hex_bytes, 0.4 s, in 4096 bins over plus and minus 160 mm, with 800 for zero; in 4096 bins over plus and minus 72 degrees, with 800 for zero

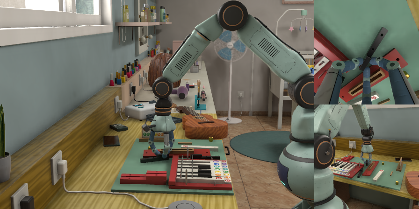R 19 484 1488, 0 100 0, -27 0 96, 18, tips 0 -18 146, 15 8 146, -14 9 145. Base. Camera 521, 0 20 98, 100 1 0

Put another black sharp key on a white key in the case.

6C16835497FF802887FA0800800800800800800800800800800800800
